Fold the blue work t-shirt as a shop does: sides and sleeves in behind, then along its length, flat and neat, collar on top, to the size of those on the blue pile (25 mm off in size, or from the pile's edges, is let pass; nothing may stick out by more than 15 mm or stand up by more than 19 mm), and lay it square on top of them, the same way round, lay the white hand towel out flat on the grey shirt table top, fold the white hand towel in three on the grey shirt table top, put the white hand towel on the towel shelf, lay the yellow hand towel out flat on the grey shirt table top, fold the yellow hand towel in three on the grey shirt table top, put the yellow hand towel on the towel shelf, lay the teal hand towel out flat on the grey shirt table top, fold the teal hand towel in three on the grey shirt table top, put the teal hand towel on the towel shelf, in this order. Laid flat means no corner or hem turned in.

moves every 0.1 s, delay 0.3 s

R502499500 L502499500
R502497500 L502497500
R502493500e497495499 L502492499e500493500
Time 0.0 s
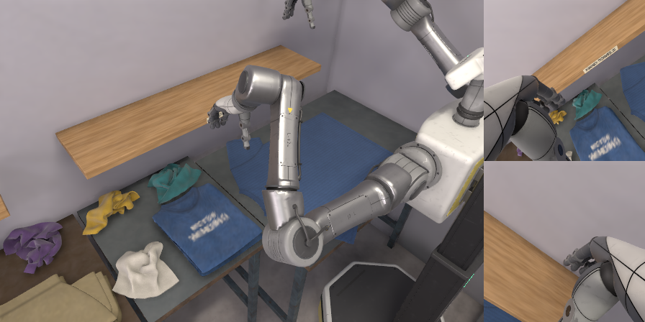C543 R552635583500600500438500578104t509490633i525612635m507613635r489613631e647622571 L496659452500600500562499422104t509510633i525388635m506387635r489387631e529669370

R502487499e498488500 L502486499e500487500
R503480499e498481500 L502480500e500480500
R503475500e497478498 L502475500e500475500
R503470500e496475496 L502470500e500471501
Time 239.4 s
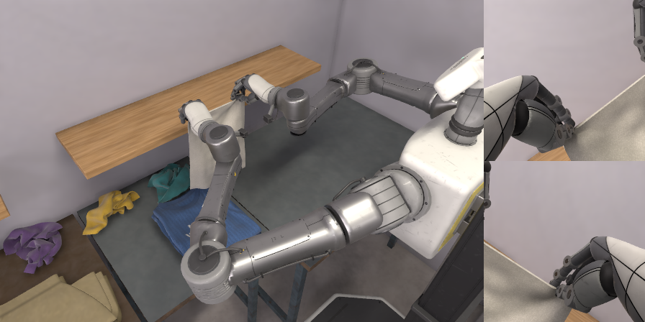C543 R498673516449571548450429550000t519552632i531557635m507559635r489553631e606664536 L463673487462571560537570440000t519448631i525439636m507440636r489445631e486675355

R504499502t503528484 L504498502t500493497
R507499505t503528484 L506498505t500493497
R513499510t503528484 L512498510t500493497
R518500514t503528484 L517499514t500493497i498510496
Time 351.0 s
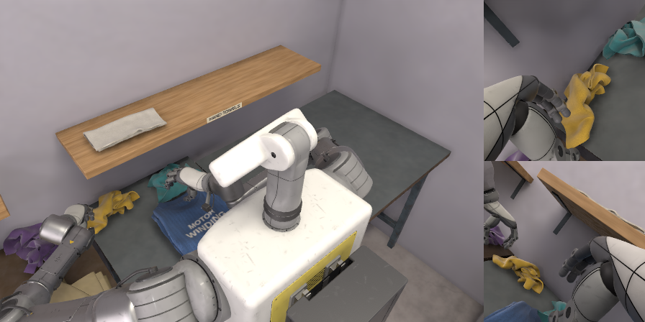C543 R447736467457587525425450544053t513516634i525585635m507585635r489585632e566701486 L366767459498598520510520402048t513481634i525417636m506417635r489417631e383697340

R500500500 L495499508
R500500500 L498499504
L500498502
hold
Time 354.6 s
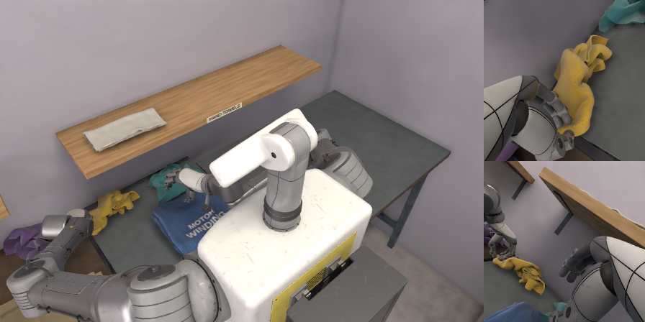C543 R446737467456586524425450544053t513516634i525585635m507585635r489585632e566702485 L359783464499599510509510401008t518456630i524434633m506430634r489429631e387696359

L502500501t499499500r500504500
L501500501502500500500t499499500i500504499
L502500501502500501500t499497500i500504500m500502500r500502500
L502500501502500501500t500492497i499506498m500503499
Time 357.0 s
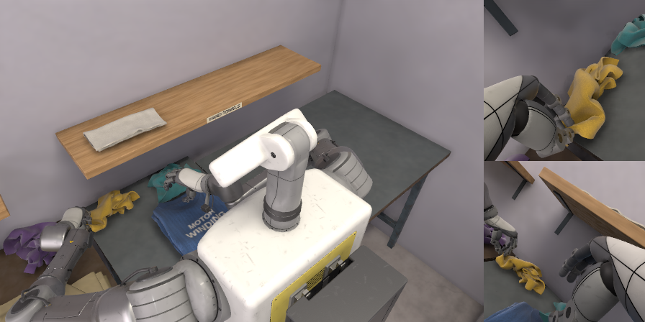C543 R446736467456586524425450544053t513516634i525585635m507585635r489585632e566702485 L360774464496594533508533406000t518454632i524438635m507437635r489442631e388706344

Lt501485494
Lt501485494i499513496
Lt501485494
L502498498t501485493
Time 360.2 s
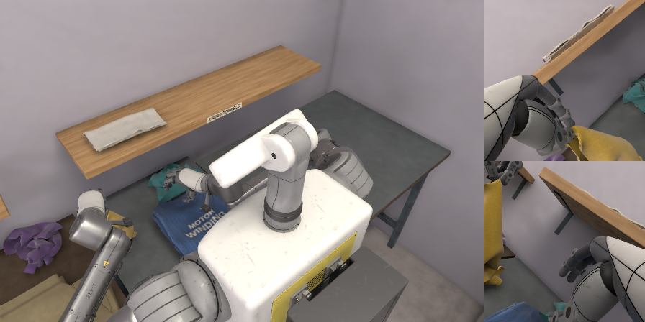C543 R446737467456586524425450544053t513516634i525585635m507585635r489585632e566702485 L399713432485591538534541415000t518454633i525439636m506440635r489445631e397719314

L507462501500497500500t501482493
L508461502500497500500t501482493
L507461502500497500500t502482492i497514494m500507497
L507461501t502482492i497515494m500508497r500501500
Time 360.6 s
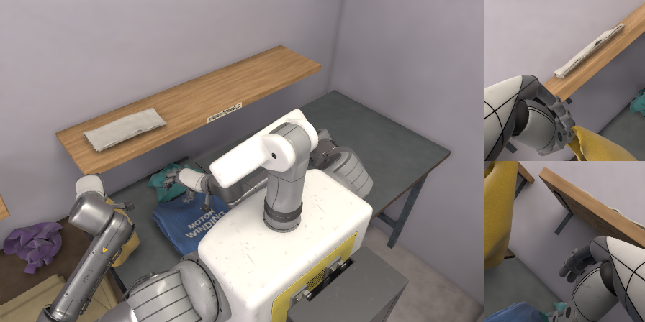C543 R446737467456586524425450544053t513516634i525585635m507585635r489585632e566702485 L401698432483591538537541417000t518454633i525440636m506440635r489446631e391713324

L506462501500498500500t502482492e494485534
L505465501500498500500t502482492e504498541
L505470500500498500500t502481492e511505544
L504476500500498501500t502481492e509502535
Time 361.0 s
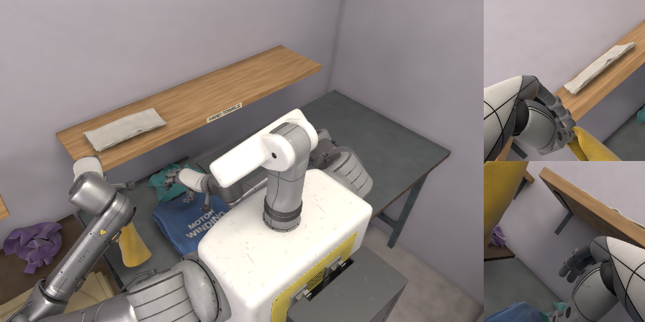C543 R446737467456586524425450544053t513516634i525585635m507585635r489585632e566702485 L403682433482591537540542418000t518454633i526440636m507440636r489447631e386705336

R501499499500499500500 L502480499500498501500t502481492
L501485498t502481492
L501490497500499500500t502481492e500496509
L501494498t502481492e502500507
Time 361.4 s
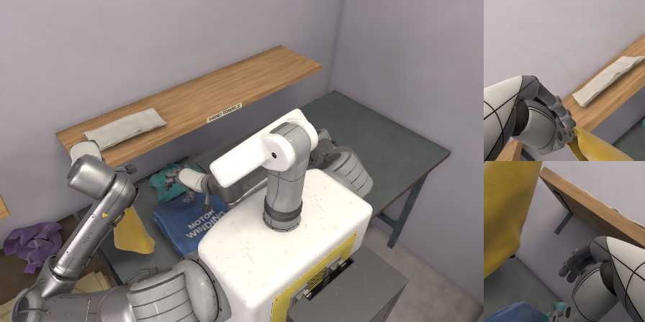C543 R446737467456586524425450544053t513516634i525585635m507585635r489585632e566702485 L404672433480591537542542420000t518454633i526440636m507440636r489447631e389705350

Lt502481492
Lt502481492
Lt502481492
Lt502481492
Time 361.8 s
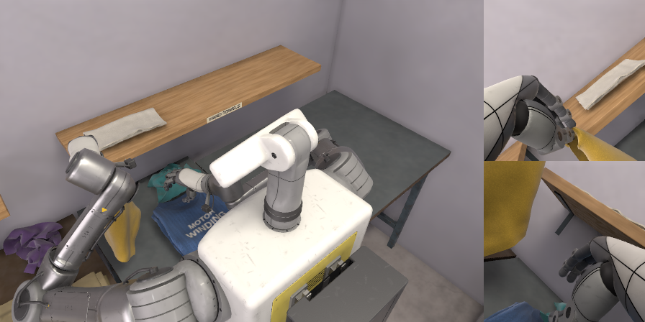C543 R446737467456587524425450543053t513516634i525585635m507585635r489585632e566702485 L404670432480591537543542420000t518454633i526440636m507440636r489447631e389704353

Lt502481492
Lt502481492
Lt502481492
Lt502481492
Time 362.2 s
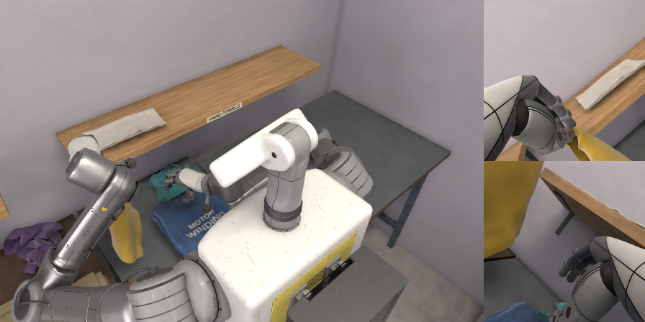C543 R446737467456587524425450543053t513516634i525585635m507585635r489585632e566701485 L404670432480591537543542420000t518454633i526440636m507440636r489447631e389704353

Lt502481492
Lt502481492
Lt502481492
Lt502481492
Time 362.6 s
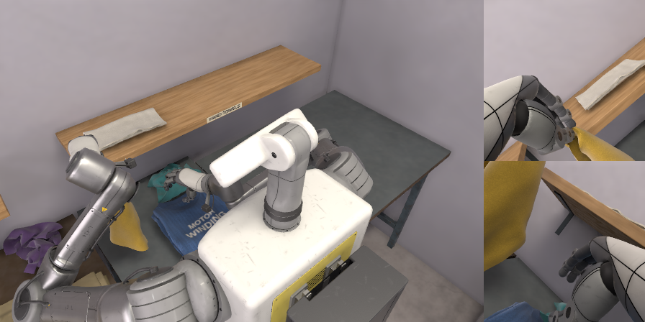C543 R446737467456587524425450543053t513516634i525585635m507585635r489585632e566701485 L404670433480591537543542420000t518454633i526440636m507440636r489447631e389704353

Lt502481492
Lt502481492
Lt502481492
Lt502481492
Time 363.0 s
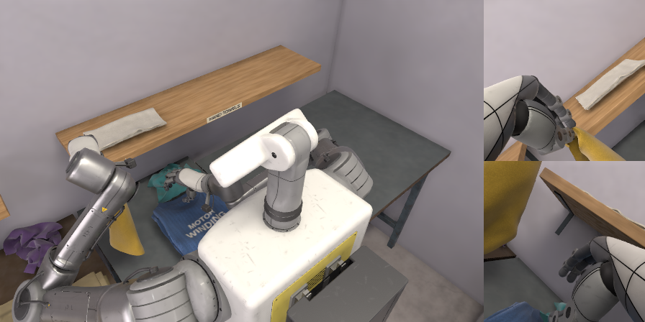C543 R446737467456587524425450543053t513516634i525585635m507585635r489585632e566701485 L404670433480591537543542420000t518454633i526440636m507440636r489447631e389704353

Lt502481492
Lt502481492
Lt502481492
Lt502481492
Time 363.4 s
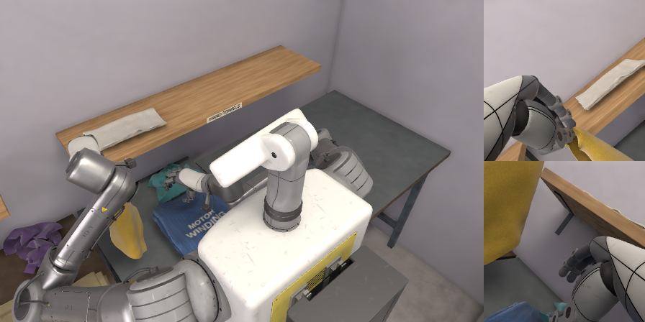C543 R446737467456587524425450543053t513516634i525585635m507585635r489585632e566701485 L404670433480591537543542420000t518454633i526440636m507440636r489447631e389704353

Lt502481492
Lt502481492
Lt502481492
Lt502481492
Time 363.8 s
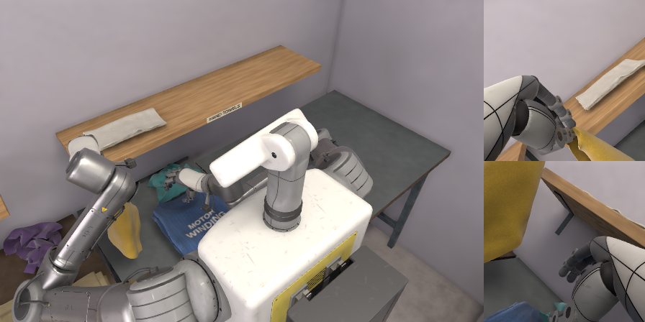C543 R446737467456587524425450543053t513516634i525585635m507585635r489585632e566701485 L404670433480591537543542420000t518454633i526440636m507440636r489447631e389704353

Lt502481492
Lt502481492
Lt502481492
Lt502481492
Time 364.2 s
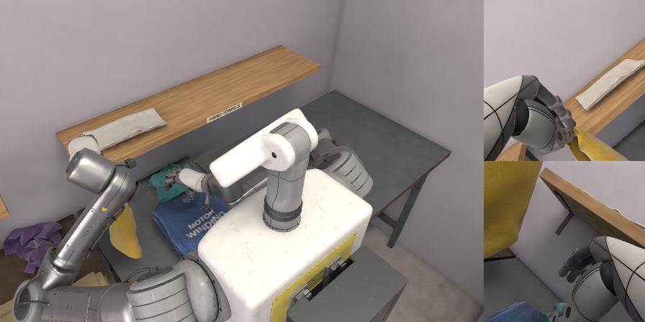C543 R446737467456587524425450543053t513516634i525585635m507585635r489585632e566701485 L404670433480591537543542420000t518454633i526440636m507440636r489447631e389704353

Lt502481492
Lt502481492
Lt502481492
Lt502481492
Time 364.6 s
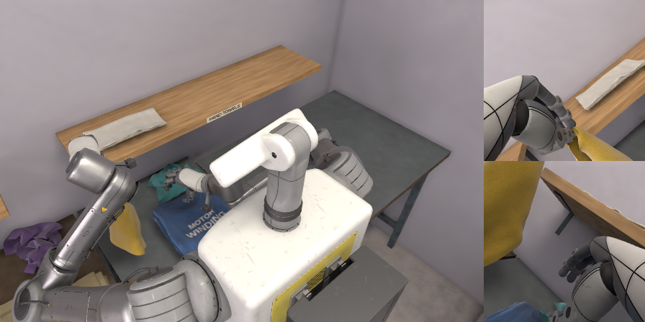C543 R446737467456587524425450543053t513516634i525585635m507585635r489585632e566701485 L404670433480591537543542420000t518454633i526440636m507440636r489447631e389704353

Lt502481492
Lt502481492
Lt502481492
Lt502481492
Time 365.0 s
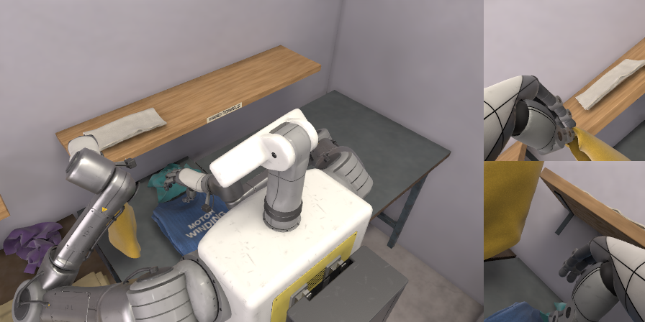C543 R446737467456587524425450543053t513516634i525585635m507585635r489585632e566701485 L404670433480591537543542420000t518454633i526440636m507440636r489447631e389704353

Lt502481492
Lt502481492
Lt502481492
Lt502481492
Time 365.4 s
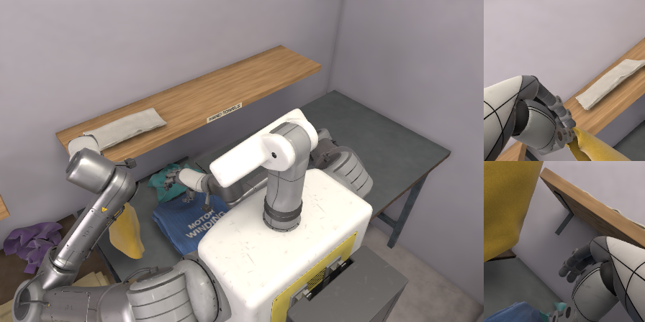C543 R446737467456587524425450543053t513516634i525585635m507585635r489585632e566701485 L404670433480591537543542420000t518454633i526440636m507440636r489447631e389704353

Lt502481492
Lt502481492
Lt502481492
Lt502481492
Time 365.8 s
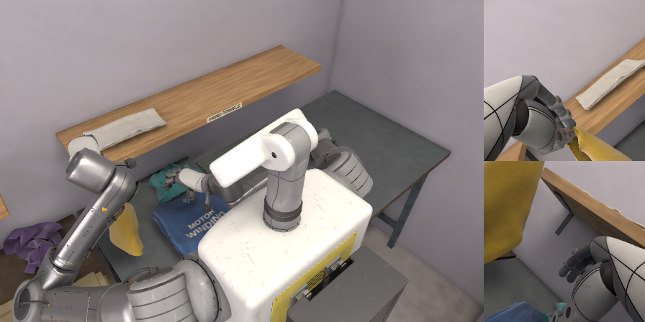C543 R446737467456587524425450543053t513516634i525585635m507585635r489585632e566701485 L404670433480591537543542420000t518454633i526440636m507440636r489447631e389704353

Lt502481492
Lt502481492
Lt502481492
Lt502481492
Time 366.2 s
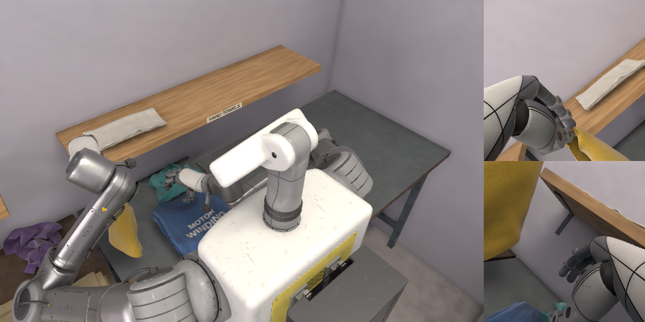C543 R446737467456587524425450543053t513516634i525585635m507585635r489585632e566701485 L404670433480591537543542420000t518454633i526440636m507440636r489447631e389704353

Lt502481492
Lt502481492
Lt502481492
Lt502481492
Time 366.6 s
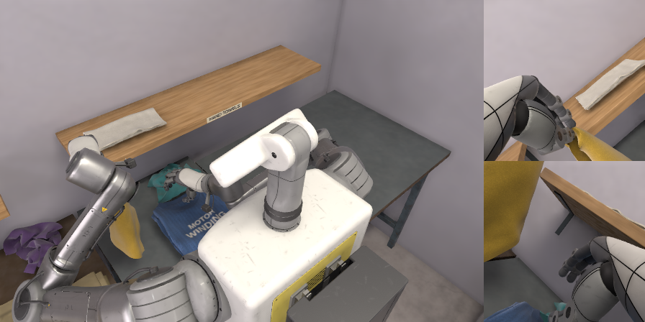C543 R446737467456587524425450543053t513516634i525585635m507585635r489585632e566701485 L404670433480591537543542420000t518454633i526440636m507440636r489447631e389704353

Lt502481492
Lt502481492
Lt502481492
Lt502481492
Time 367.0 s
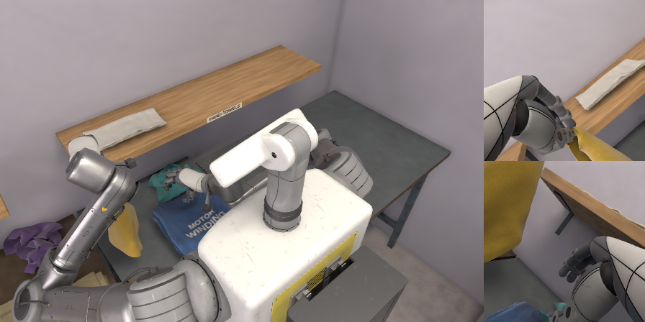C543 R446737467456587524425450543053t513516634i525585635m507585635r489585632e566701485 L404670433480591537543542420000t518454633i526440636m507440636r489447631e389704353

Lt502481492
Lt502481492
Lt502481492
Lt502481492
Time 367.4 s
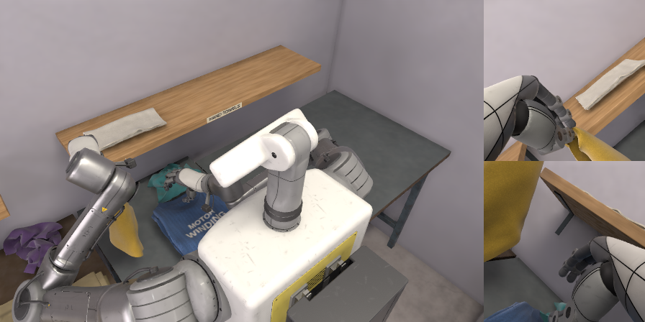C543 R446737467456587524425450543053t513516634i525585635m507585635r489585632e566701485 L404670433480591537543542420000t518454633i526440636m507440636r489447631e389704353

Lt502481492
Lt502481492
Lt502481492
Lt502481492
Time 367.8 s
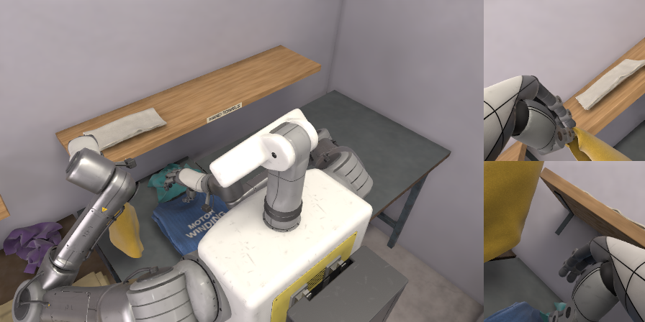C543 R446737467456587524425450543053t513516634i525585635m507585635r489585632e566701485 L404670433480591537543542420000t518454633i526440636m507440636r489447631e389704353

Lt502481492
R502499501500501500500 L500498499t502481492
R505499503 L500497499t502481492
R511499509499502499500 L500495500501500501500t502481492
R519499516499504499500e517491504 L500493502t502481492
R526499522499505499500e524487504 L499491503502500501500t502481492
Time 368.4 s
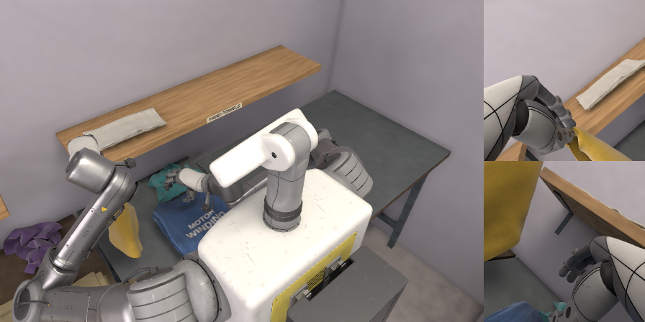C543 R446737468456587524425450544053t513516634i525585635m507585635r489585632e567701485 L404669433480591537543542420000t518454633i526440636m507440636r489447631e389703353

R531498527499506498500e529484503 L499490504t502481492
R533497529499507498500e532482502 L499488504502500501500t502481492
R534498529499507498500e532482501 L499487504502500501500t502481492
R533499529498507498500e530482500 L497487504502500501500t502481492
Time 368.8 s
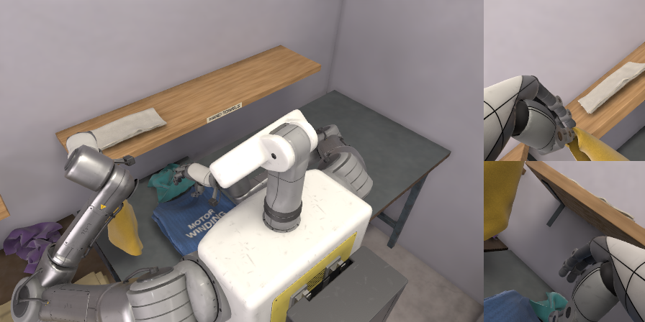C543 R456736476459588525427452550053t513516634i525585635m507585635r489585632e576697487 L403666434479590539542544421000t518454633i526440636m507440636r489447631e389702354

R531499529498507498500e527482499 L496488504502500501500t502481492
R530499529499507498500e526481499 L495488504503500501500t502481492
R532499528499507498500e526481497 L495489504503500501500t502481492
R532498527499507498500i500499500e525480497 L496489503502500502500t502481492
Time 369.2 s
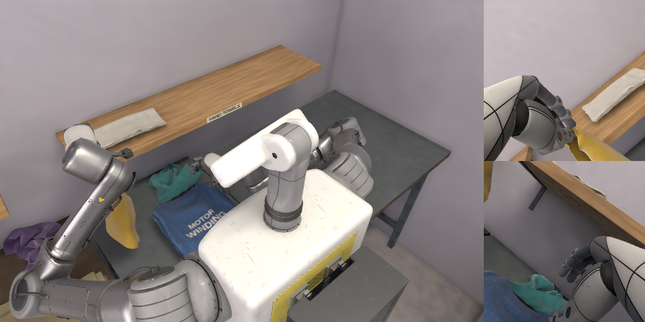C543 R469736489464590527431456558053t513516634i525585635m507585635r489585632e589689486 L402661436478589541542546422000t518454633i526440636m507440636r489447631e388698357

R531497528499507498500e522480497 L497488503502500502500t502481492
R530497529499507498500e521480496 L498489504502500501500t502481492
R532496529499507498500e521478495 L497490505502500501500t502481492
R532497526499506498500 L497491504502500501500t502481492
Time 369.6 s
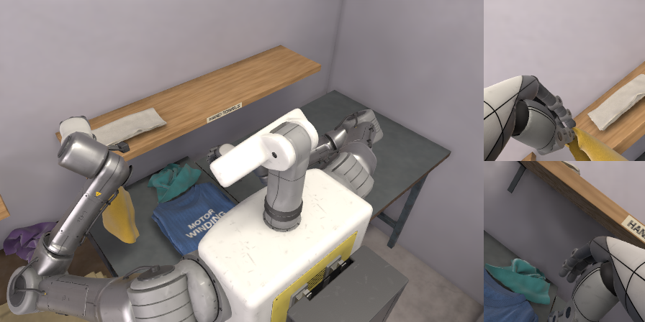C543 R483736501469591528436458565053t513516634i525585635m507585635r489585632e600681485 L400657439476587543541550423000t518454633i526440636m507440636r489447631e387696358

R530499523499506498500 L498492503502500501500t502481492
R523500517499505499500t500501500m500499500 L498492502t502481492
R515500511499503499500 L498495501t502481492
R508500506 L499497499501500500500t502481492
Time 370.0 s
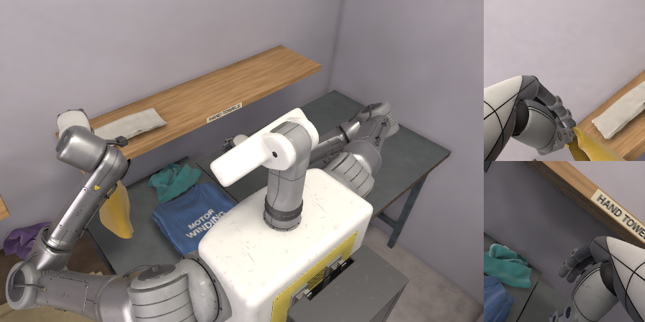C543 R496735512474592529441461571053t513516634i525585635m507585635r489585632e609672482 L399653441475586545540552424000t518454633i526440636m507440636r489447631e387694360

Lt502481492
Lt502481492
Lt502481492
R500499498 L500499498t502481492
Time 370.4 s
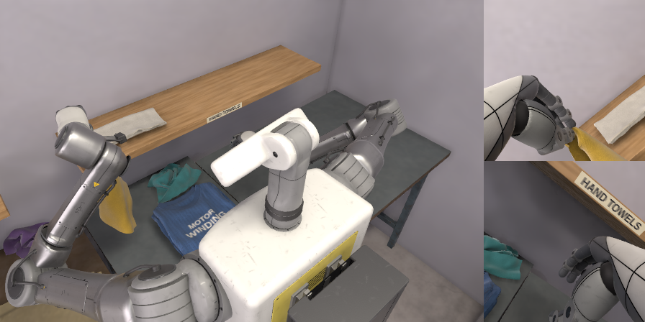C543 R500736516476593528443463573052t513517634i525585635m507585635r489585632e611670481 L399652442475585546540552425000t518454633i526440636m507440636r489447631e386693360

Lt502481492
Lt502481492
R499499498 L499499498t502481492
Lt502481492
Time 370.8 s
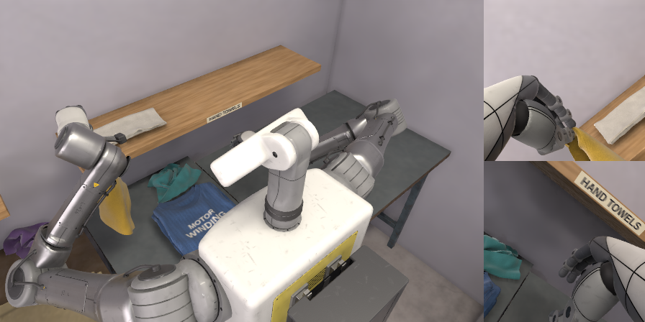C543 R500736516476593529443463573052t513517634i525585635m507585635r489585632e611670481 L399652442475585546540553425000t518454633i526440636m507440636r489447631e387693360

L499500498t502481492
Lt502481492
L500499498t502481492
Lt502481492
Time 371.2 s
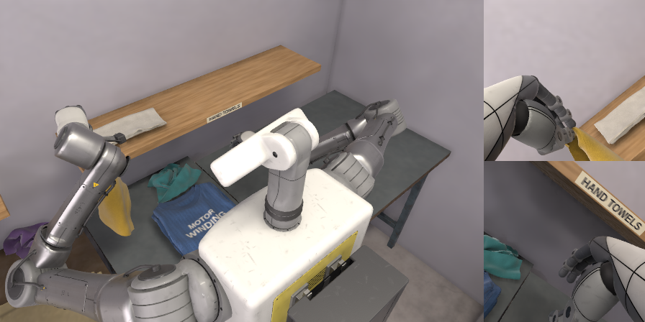C543 R500736516476593529443463573052t513517634i525585635m507585635r489585632e611670481 L398652442475585546540553425000t518454633i526440636m507440636r489447631e386694360

Lt502481492
Lt502481492 B499498500
Lt502481492 B494489500
Lt502481492 B486476500
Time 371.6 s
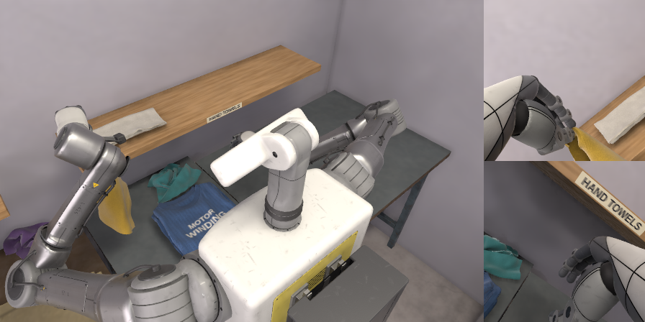C543 R500736516476593529443463573052t513517634i525585635m507585635r489585632e611670481 L398652442475585546540553425000t518454633i526440636m507440636r489447631e386694360

Lt502481492 B479463500
Lt502481492 B473453500
Lt502481492 B470448500
Lt502481492 B470447500
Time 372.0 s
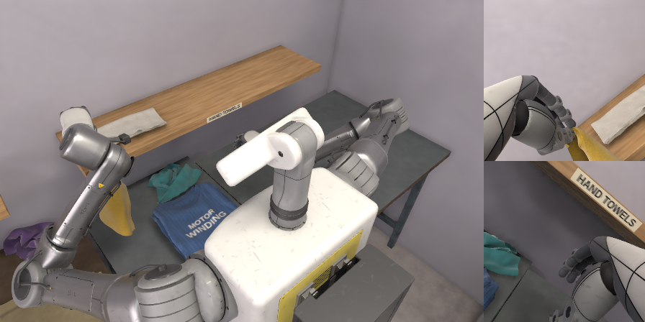C543 R508736517477593529443463573052t513517634i525585635m507585635r489585632e621670483 L406653443476585547540552425000t518454633i526440636m507440636r489447631e396693362

Lt502481492 B472450500
Lt502481492 B476457500
Lt502481492 B481467500
Lt502481492 B489481500
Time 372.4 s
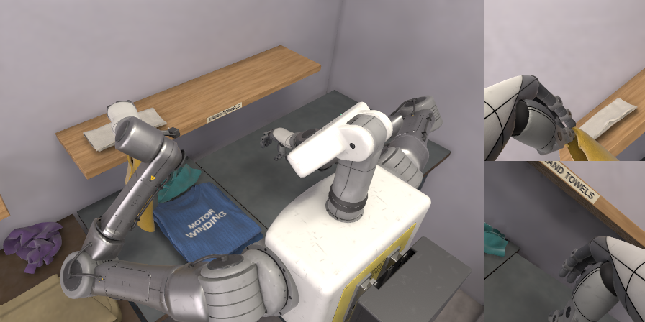C543 R534736521476593529443462573052t513517634i525585635m507585635r489585632e645670487 L433652448475585546540553425000t518454633i526440636m507440636r489447631e420693366

Lt502481492 B496491500
Lt502481492 B500491500
Lt502481492 B500483500
Lt502481492 B500473500
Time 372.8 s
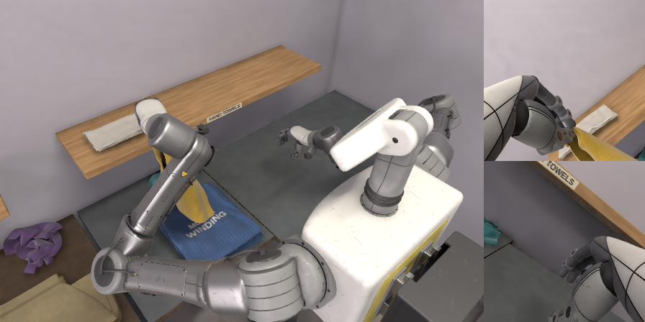C543 R545736523476593529443462573052t513517634i525585635m507585635r489585632e655670489 L444652449475585546540553425000t518454633i526440636m507440636r489447631e431694367

Lt502481492 B500464500
Lt502481492 B500455500
Lt502481492 B500447499
Lt502481492 B500441499
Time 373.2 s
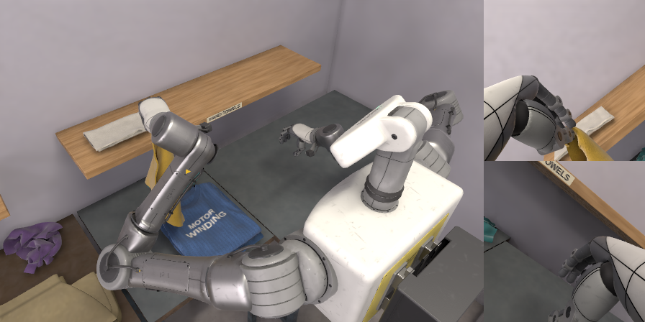C543 R551736529476593529443463573052t513517634i525585635m507585635r489585632e663670495 L450652455475585547540553425000t518454633i526440636m507440636r489447631e438693374

Lt502481492 B500437500
Lt502481492 B500433500
Lt502481492 B500431499
Lt502481492 B500431499
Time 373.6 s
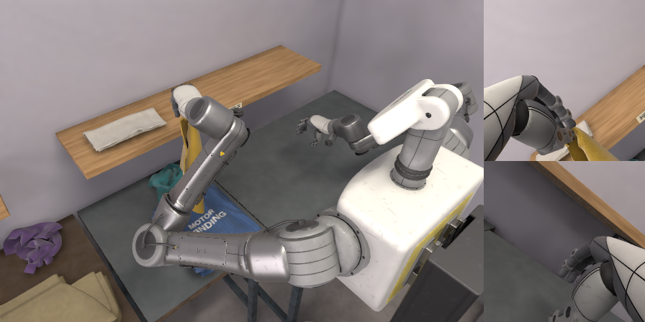C543 R570736544476593529443463573052t513517634i525585635m507585635r489585632e682670510 L468652470475585546540553425000t518454633i526440636m507440636r489447631e457694389

Lt502481492 B500433499
Lt502481492 B500436500
Lt502481492 B500440500
Lt502481492 B500446500
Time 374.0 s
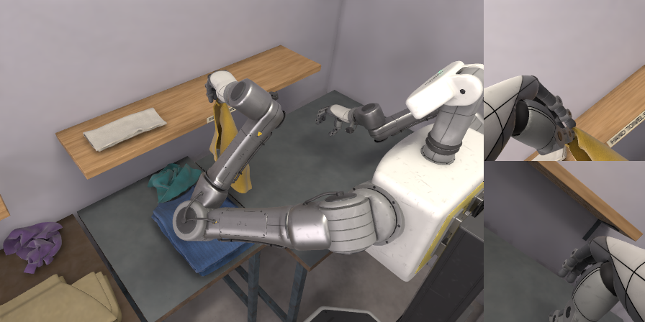C543 R593736562476593529443463573052t513517634i525585635m507585635r489585632e704670527 L491652489475585546540553425000t518454633i526440636m507440636r489447631e479694407

Lt502481492 B500453499
Lt502481492 B500462499
Lt502481492 B500471500
Lt502481492 B500480500
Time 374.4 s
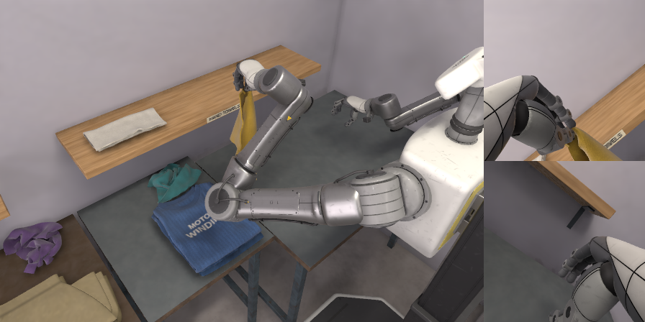C543 R610736577476593529443463573052t513517634i525585635m507585635r489585632e721670542 L509652503475585546540553425000t518454633i526440636m507440636r489447631e496694421

Lt502481492 B500490500
Lt502481492
Lt502481492
Lt502481492
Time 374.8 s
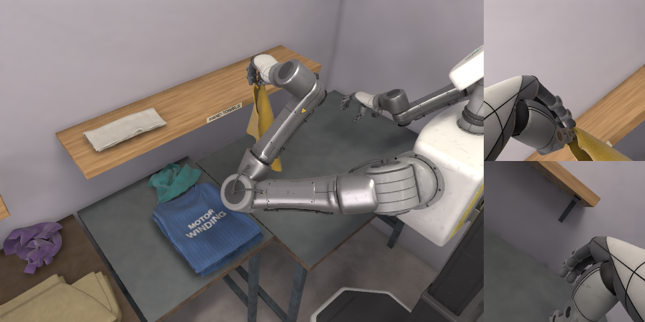C543 R617736582476593529443463573052t513517634i525585635m507585635r489585632e728670547 L516652509475585546540553425000t518454633i526440636m507440636r489447631e503694426

Lt502481492
Lt502481492
L501499499t502481492
Lt502481492
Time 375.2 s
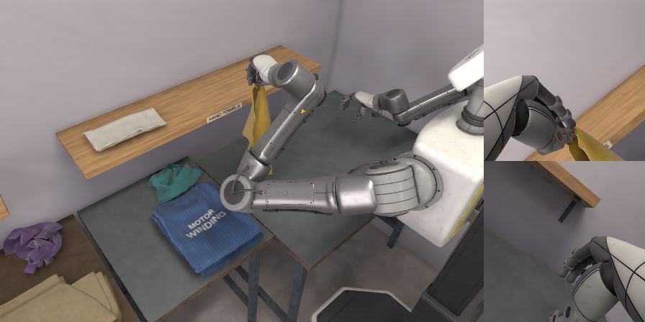C543 R617736582476593529443463573052t513517634i525585635m507585635r489585632e728670547 L515652508475585546540553425000t518454633i526440636m507440636r489447631e503694427

Lt502481492
Lt502481492
Lt502481492
Lt502481492
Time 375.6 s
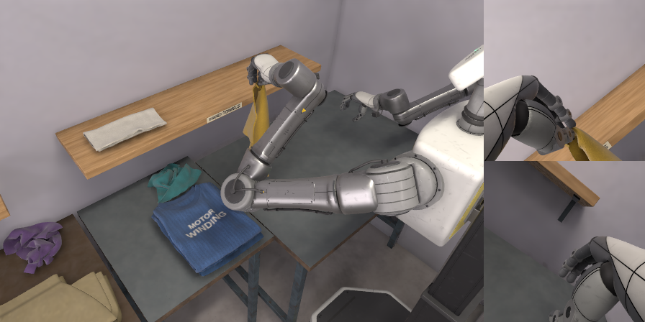C543 R617736582476593529443463573052t513517634i525585635m507585635r489585632e728670547 L515652509475585546540553425000t518454633i526440636m507440636r489447631e503694427

Lt502481492
Lt502481492
Lt502481492
Lt502481492
